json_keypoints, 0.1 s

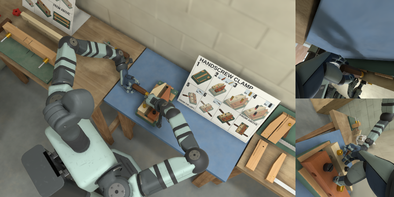R 448 67 940, 32 16 -93, -32 95 5, 48, tips 12 9 104, 20 69 105, 5 70 105, -8 34 55. L 441 210 908, 30 -95 1, 76 25 60, 29, tips 13 -19 104, 20 -60 105, 5 -61 105, -8 -33 55. Base. Camera 96 -344 2215, 25 32 -91, 80 -61 0
{"right": {"points": [409.3, 48.0, 1051.9, 458.4, 35.1, 938.0, 436.8, 99.4, 941.7], "thumb": [12.5, 9.1, 104.4], "index": [20.2, 69.5, 105.0], "middle": [5.0, 69.8, 105.3], "ring": [-8.4, 34.1, 55.5]}, "left": {"points": [404.2, 324.3, 906.9, 459.3, 216.0, 922.5, 421.9, 204.0, 892.8], "thumb": [12.8, -18.6, 104.4], "index": [20.0, -60.3, 105.4], "middle": [4.9, -60.7, 105.2], "ring": [-8.0, -33.3, 55.0]}, "base": [0.0, 0.0, 0.000]}

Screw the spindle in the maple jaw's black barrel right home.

{"right": {"points": [410.0, 46.8, 1047.5, 458.3, 34.2, 933.2, 436.5, 98.9, 937.3], "thumb": [15.4, 8.3, 104.5], "index": [20.2, 69.7, 105.0], "middle": [4.9, 69.9, 105.3], "ring": [-8.4, 34.1, 55.6]}, "left": {"points": [403.5, 324.6, 906.0, 456.9, 215.9, 918.7, 423.0, 204.8, 895.6], "thumb": [12.8, -21.4, 104.4], "index": [20.0, -55.9, 105.4], "middle": [4.9, -56.4, 105.1], "ring": [-8.0, -33.3, 55.1]}}
